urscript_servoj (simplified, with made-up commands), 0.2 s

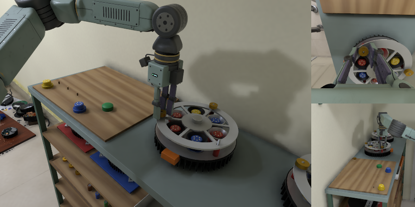R joints -39 114 82 110 65 89 -162, 642 -153 101, 0 0 -100, 100 0 0, 31. Torso joints 619. Base. Camera 208 -468 433, 68 53 -50, 64 -76 7
servoj([-0.6869, 1.9914, 1.4302, 1.9199, 1.1297, 1.5524, -2.8275])
rq_move(190)
set_torso([0.619])
set_base([0.000, 0.000, 0.0000])

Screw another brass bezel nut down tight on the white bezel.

servoj([-0.6877, 1.9933, 1.4303, 1.9188, 1.1280, 1.5513, -2.8376])
